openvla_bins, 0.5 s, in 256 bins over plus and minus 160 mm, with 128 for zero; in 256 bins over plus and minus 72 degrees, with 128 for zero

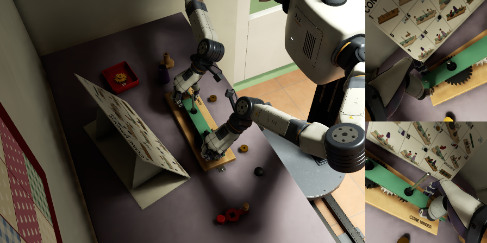R 17 -77 1565, 6 60 80, -92 34 -19, 39, tips 15 19 124, 24 73 125, 6 73 125, -10 43 56, -22 42 51. L 112 103 1419, 6 60 80, 92 -34 19, 39, tips 16 -17 124, 24 -71 125, 6 -71 125, -10 -43 56, -22 -42 50. Base. Camera 1252, -6 -60 -80

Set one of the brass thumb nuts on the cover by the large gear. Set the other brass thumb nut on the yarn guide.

128 128 128 128 128 128 149 128 122 128 128 136 128 128 136 128 128 126 134 128 127 132 128 128 128 128 128 128 147 128 133 128 128 120 128 128 120 128 128 130 134 127 129 131 128 128 128
